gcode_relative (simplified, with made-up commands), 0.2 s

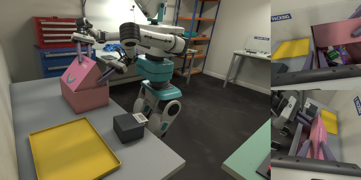R 498 -52 253, 9 60 -79, 95 19 25, 48. L 449 80 170, 85 17 -50, 19 -98 0, 21. Base. Camera 650 922 519, -42 -81 -42, -90 43 6

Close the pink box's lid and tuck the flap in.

T1 G91 G1 X0.0 Y0.0 Z0.0 A0.0 B0.0 C0.0 S46.9
T2 G91 G1 X0.0 Y0.0 Z0.0 A0.0 B0.0 C0.0 S24.2
